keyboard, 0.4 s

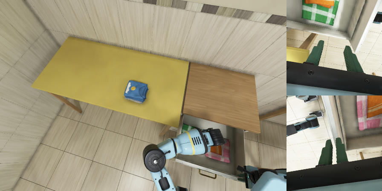R 590 925 -121, -2 99 -12, 29 12 95, 10. L 340 848 77, 0 100 -1, -29 -1 -96, 46. Base. Camera 1787, 0 90 43, 100 1 0

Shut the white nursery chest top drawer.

R> a29 f33 s33 i3 x10
